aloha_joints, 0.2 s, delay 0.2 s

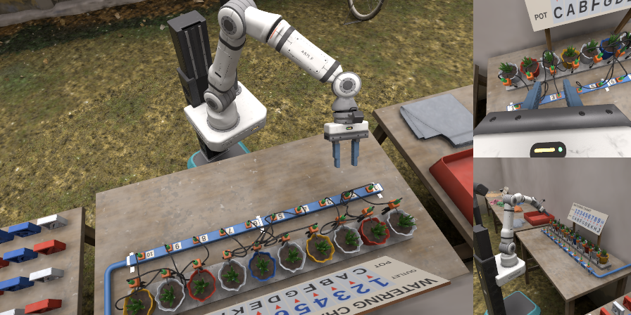R joints -21 12 97 -45 48 74, 648 95 297, 62 -33 -71, -48 -88 -1, 40. Torso joints 407. Base. Camera 802 -364 969, -45 26 -85, 56 83 -5
[-0.358, 0.204, 1.698, -0.790, 0.836, 1.289, 0.37, 0.407, 0.000, 0.000, 0.000]

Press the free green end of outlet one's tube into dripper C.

done
